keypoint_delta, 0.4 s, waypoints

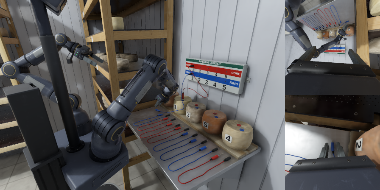R 96 469 1000, -38 81 44, 76 0 65, 26. L -268 112 861, 82 58 -5, 6 0 100, 110. Base. Camera 1404, -2 36 93, 100 5 0

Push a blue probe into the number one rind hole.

R496541500501500499501500499 L500500500 B500500500
